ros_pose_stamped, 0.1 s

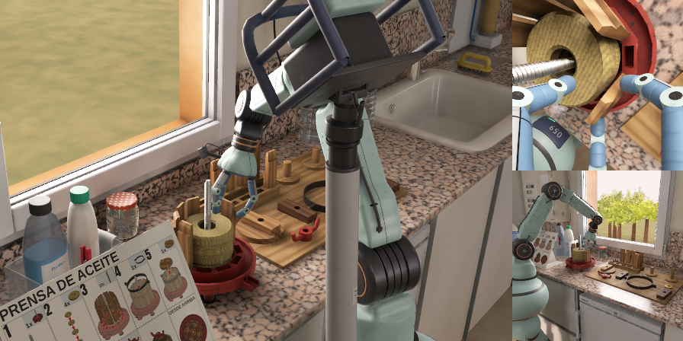R 453 -92 166, 0 38 -92, -1 -92 -38, 54, tips 0 -35 147, 31 18 146, -31 18 146. Base. Camera -557 1100 1060, 55 -71 -45, -78 -63 4
pose: {position: {x: 0.4527, y: -0.0915, z: 0.1657}, orientation: {x: -0.981, y: 0.003, z: 0.001, w: 0.196}}
gripper: {position: 0.0542}
thumb: {thumb_x: 0.0000, thumb_y: -0.0346, thumb_z: 0.1466}
index: {index_x: 0.0306, index_y: 0.0177, index_z: 0.1464}
middle: {middle_x: -0.0306, middle_y: 0.0177, middle_z: 0.1463}
base: {forward: 0.0000, left: 0.0000, turn_left: 0.000}

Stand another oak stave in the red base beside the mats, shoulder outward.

pose: {position: {x: 0.4528, y: -0.0915, z: 0.1867}, orientation: {x: -0.981, y: 0.003, z: 0.001, w: 0.196}}
gripper: {position: 0.0543}
thumb: {thumb_x: 0.0000, thumb_y: -0.0342, thumb_z: 0.1468}
index: {index_x: 0.0313, index_y: 0.0184, index_z: 0.1467}
middle: {middle_x: -0.0309, middle_y: 0.0174, middle_z: 0.1461}
